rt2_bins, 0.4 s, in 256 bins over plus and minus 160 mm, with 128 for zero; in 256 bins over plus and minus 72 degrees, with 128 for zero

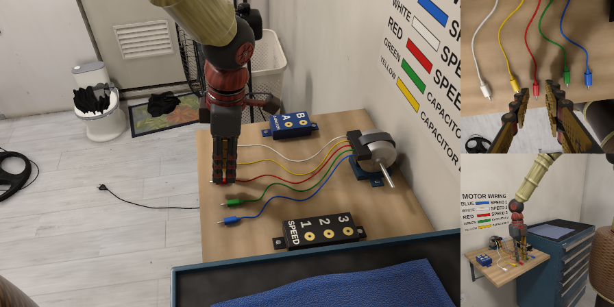R 510 319 51, -11 3 -99, -24 -97 0, 28. Camera 441 -215 618, 11 70 -70, 97 -24 -9

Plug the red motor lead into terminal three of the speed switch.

0 131 129 122 128 128 128 215
